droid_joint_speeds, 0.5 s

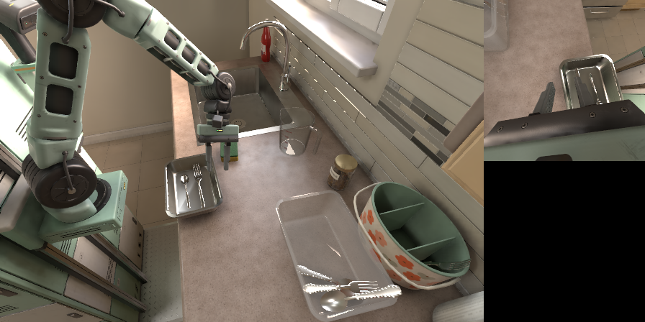R joints -34 27 -19 117 -24 62 -64, 591 -104 1045, -19 -56 -81, -97 -2 24, 38. Torso joints 722. Camera 575 -562 1551, 13 67 -73, 97 -23 -4

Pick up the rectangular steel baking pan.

[-0.01, 0.16, 0.03, 0.05, 0.01, -0.17, 0.10, 0.65, 0.000]
